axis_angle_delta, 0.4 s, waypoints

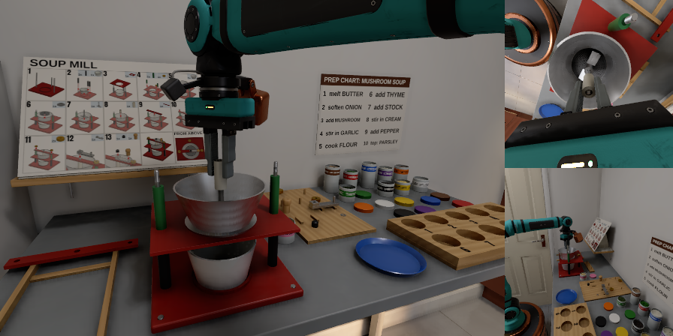R 522 236 227, -1 0 -100, 65 76 0, 21. Base. Camera 65 265 353, 95 -18 -26, -18 -98 1

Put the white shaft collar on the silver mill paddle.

position: 0.0 0.0 -3.9; rotation: 0.31 -0.95 0.04 0.3; gripper: 0.0
base: 0.0 0.0 0.0
